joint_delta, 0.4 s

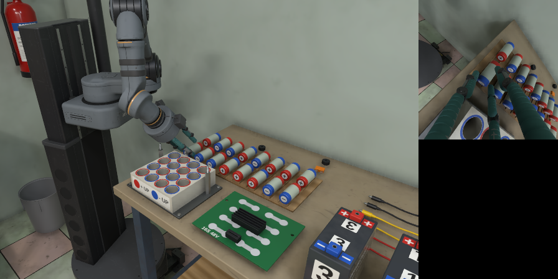R joints -21 84 37 132 23 58 -95, 397 -10 36, 21 62 -75, 25 71 66, 47. Torso joints 752. Base. Camera 816 -867 563, -33 82 -46, 93 37 0

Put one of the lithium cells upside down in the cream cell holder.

R495503509498510490497500 B500500500
